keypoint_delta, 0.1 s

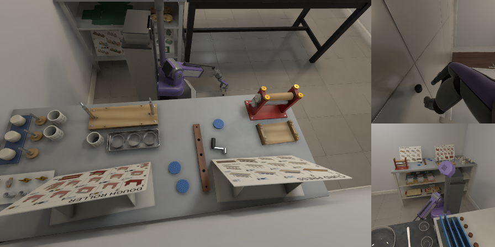R 562 1643 1233, -2 72 -70, 100 0 -2, 16, tips 15 23 122, 15 72 123, 6 36 86, -9 32 78, -18 32 70. Base. Camera 1705, 6 90 43, 100 -7 0

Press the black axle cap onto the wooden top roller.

R500512510495484484504484484t500500500i499500500m500500500r500500499l500500501 B500500500
